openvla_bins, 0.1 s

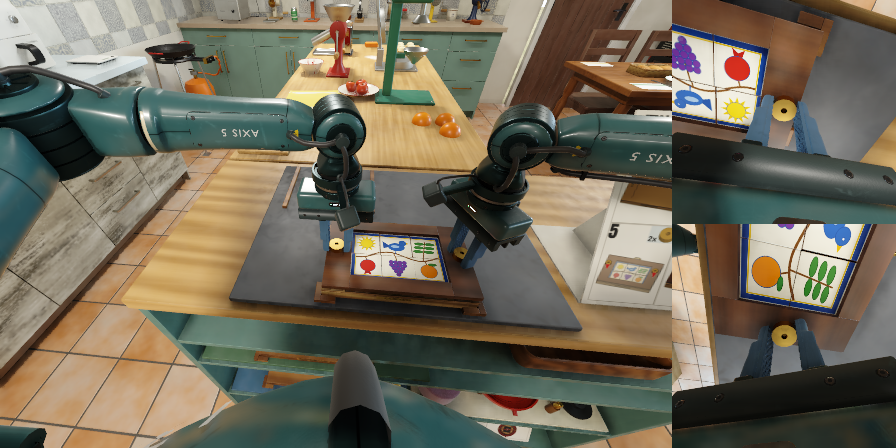R 214 50 450, 0 72 69, -31 -66 69, 27. L 1 33 464, 0 73 69, -100 -6 6, 25. Base. Camera 404, 0 -73 -69

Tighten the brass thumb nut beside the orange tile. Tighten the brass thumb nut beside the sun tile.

128 128 128 128 100 101 92 128 128 128 128 101 102 92 128 128 128
